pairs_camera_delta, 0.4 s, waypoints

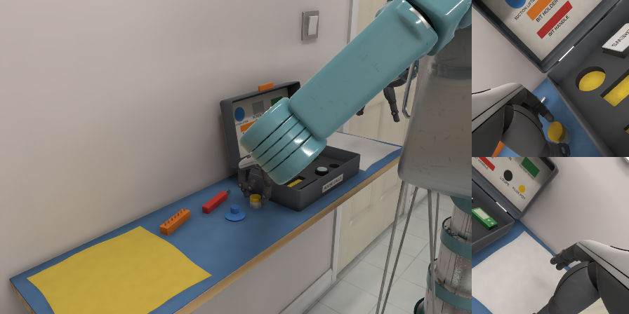R 433 -129 1198, 3 92 38, -72 -24 65, 96, tips 15 -12 123, 21 106 124, 4 106 125. L 48 97 966, 3 93 38, 71 24 -66, 25, tips 15 -19 124, 15 -75 125, 6 -43 74. Base. Camera 488, -3 -92 -38

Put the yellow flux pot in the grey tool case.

R: position x=+0 y=+0 z=+0 thumb thumb_x=+0 thumb_y=+0 thumb_z=+0 index index_x=+0 index_y=+0 index_z=+0 | L: position x=+0 y=+0 z=+0 rotation rx=+0.0 ry=+0.0 rz=+0.1 grip=-16 thumb thumb_x=-1 thumb_y=-11 thumb_z=+0 index index_x=+0 index_y=+11 index_z=+0 middle middle_x=+0 middle_y=+0 middle_z=+0 | base forward=+0 left=+0 turn_left=+0.0
